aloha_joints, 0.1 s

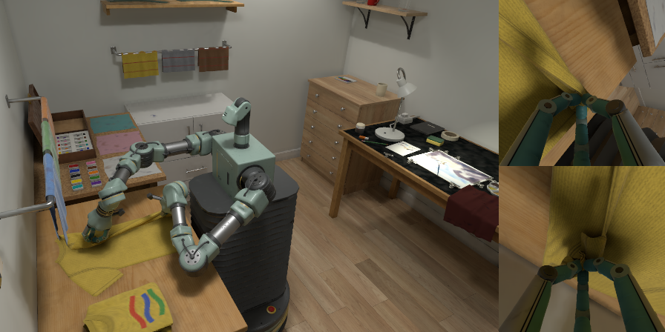R joints 95 -2 -98 60 -144 106 126, 661 1 845, 40 -24 -88, 15 97 -20, 3, tips 0 -7 146, 10 6 144, -8 7 147. L joints 63 23 -63 132 -135 96 -20, 340 -60 838, -1 -62 -79, -1 -79 62, 2, tips 0 7 147, 8 -5 146, -9 -6 147. Torso joints 219. Base. Camera 642 1220 1822, -41 -76 -50, -89 45 4
[1.108, 0.401, -1.103, 2.306, -2.349, 1.671, -0.342, 0.01, 0.000, 0.007, 0.147, 0.008, -0.005, 0.146, -0.009, -0.006, 0.147, 1.658, -0.039, -1.704, 1.050, -2.505, 1.846, 2.202, 0.02, 0.000, -0.007, 0.146, 0.010, 0.006, 0.144, -0.008, 0.007, 0.147, 0.219, 0.000, 0.000, 0.000]

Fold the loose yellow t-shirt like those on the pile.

[1.107, 0.401, -1.103, 2.306, -2.348, 1.671, -0.342, 0.22, 0.000, -0.020, 0.129, -0.022, 0.013, 0.121, 0.023, 0.013, 0.120, 1.659, -0.038, -1.706, 1.055, -2.509, 1.846, 2.208, 0.19, 0.000, 0.018, 0.129, -0.017, -0.010, 0.124, 0.023, -0.013, 0.120, 0.219, 0.000, 0.000, 0.000]
